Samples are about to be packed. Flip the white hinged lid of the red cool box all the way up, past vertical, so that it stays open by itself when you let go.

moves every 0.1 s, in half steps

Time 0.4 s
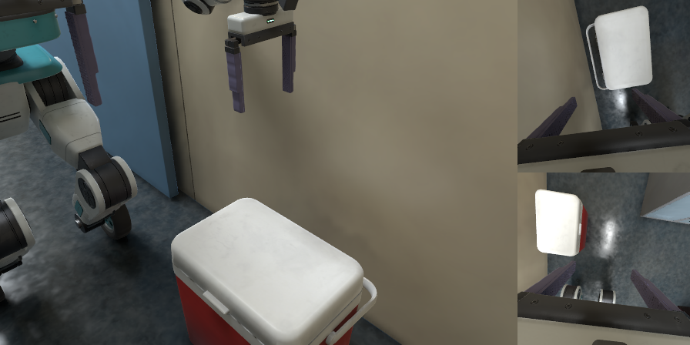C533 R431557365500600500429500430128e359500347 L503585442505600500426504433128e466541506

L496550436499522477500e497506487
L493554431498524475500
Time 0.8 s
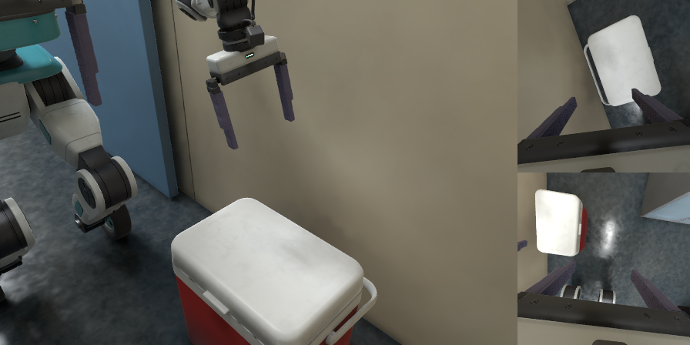C533 R431557365500600500429500430128e359500347 L502597427524597496417518447128e464544501

L488548438496524472500
L487544442496524472500
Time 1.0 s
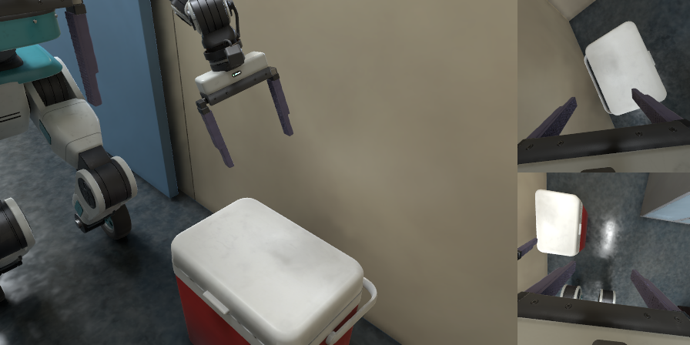C533 R431557365500600500429500430128e359500347 L500602421533594493415527455128e462546499

L484542443496524472500e473530484
L481540447498522473500
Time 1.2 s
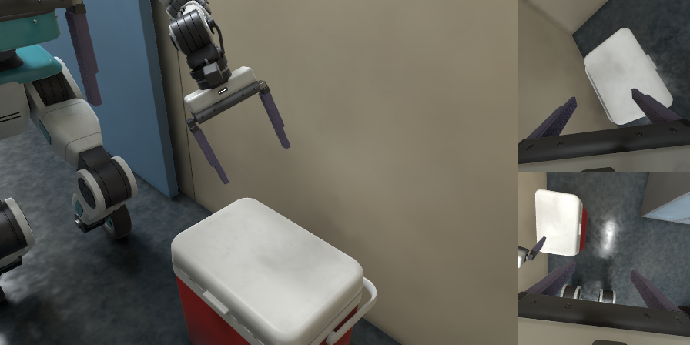C533 R431557365500600500429500430128e359500347 L498607414542590489414535463128e459549497

L479538450498522473500
L476534453498520471500
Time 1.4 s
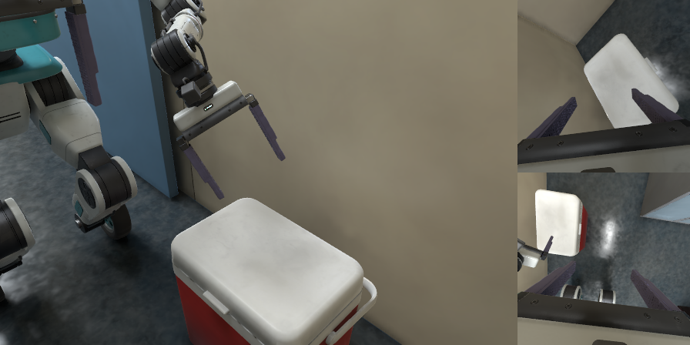C533 R431557365500600500429500430128e359500347 L496611409551585484416545469128e456552495

L473534455498520471500
L471530455498520471500
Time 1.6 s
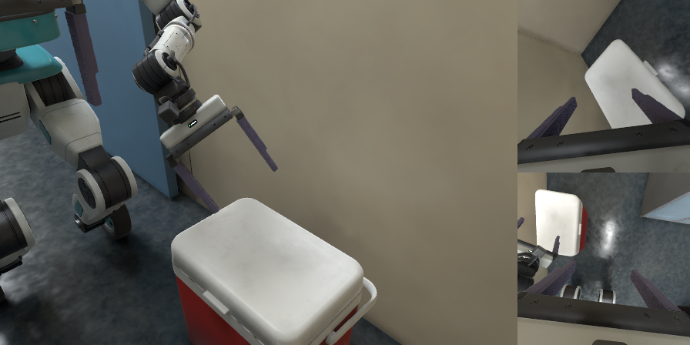C533 R431557365500600500429500430128e359500347 L493615404559579480419554476128e453555493

L467528456500520471500
L463526455503520470500
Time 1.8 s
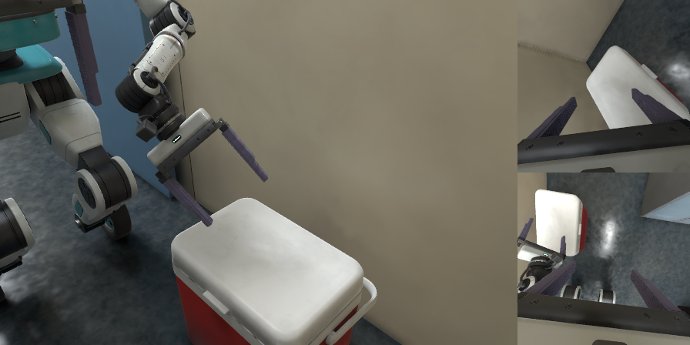C533 R431557365500600500429500430128e359500347 L489618399566572476425563482128e450557490

L463526457503518470500
L458524458505516470500
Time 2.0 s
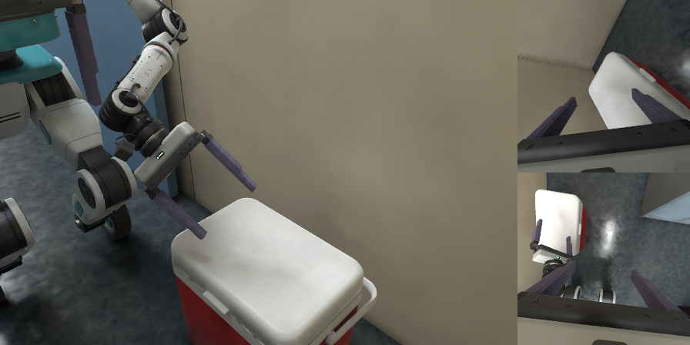C533 R431557365500600500429500430128e359500347 L485621394572564472432572488128e446559486

L454522457507516471500
L451522454509516471500
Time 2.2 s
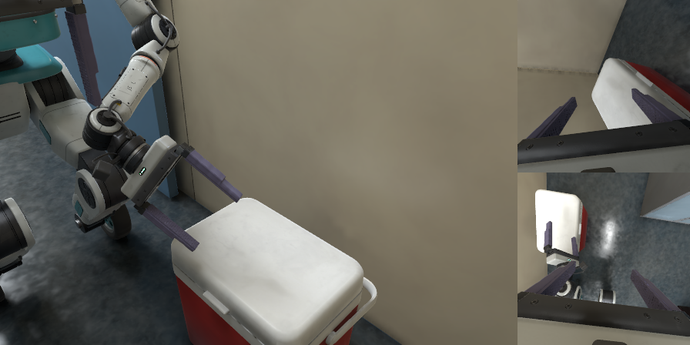C533 R431557365500600500429500430128e359500347 L480623389577556470440580494128e441561481

L451522452513516470500
L448520449515514471500
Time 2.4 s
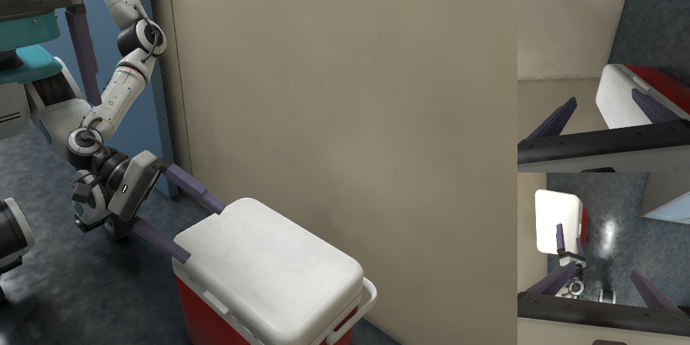C533 R431557365500600500429500430128e359500347 L474626383582548468450586502128e435562474

L446520449514512473500
L452516456513512478500
